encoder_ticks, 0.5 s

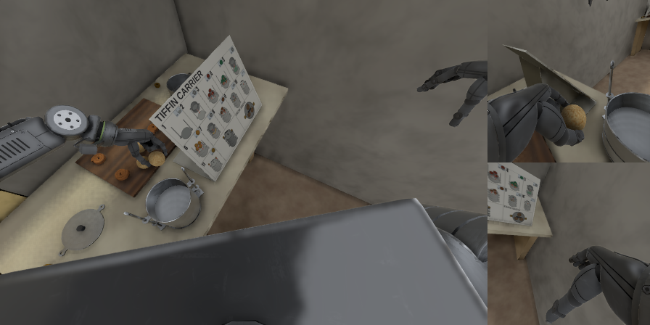R joints -65 63 93 127 90 -80 9, 322 -466 337, 0 0 -100, 100 0 0, 81, tips 13 -11 103, 18 89 104, 3 90 105, -11 90 102, -24 88 86. L joints 66 69 -83 107 119 -53 -28, 410 198 152, -38 -24 -90, -52 85 -1, 26, tips 13 -12 104, 13 -64 105, 5 -37 56, -9 -35 49, -18 -34 45. Torso joints 766. Base. Camera 114 -11 616, 45 -8 -89, -17 -98 0
1306,2759,3107,3488,3072,1132,2153,81,13,-11,103,18,89,104,3,90,105,-11,90,102,-24,88,86,2799,2831,1100,3270,3397,1444,1724,26,13,-12,104,13,-64,105,5,-37,56,-9,-35,49,-18,-34,45,766,0,0,2048

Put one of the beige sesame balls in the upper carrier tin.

1306,2759,3107,3488,3071,1133,2153,81,13,-11,103,18,89,104,3,90,105,-11,90,102,-24,88,86,2841,2868,1086,3433,3429,1299,1618,11,13,-17,104,13,-58,104,5,-37,57,-9,-35,49,-18,-34,45,766,0,0,2048
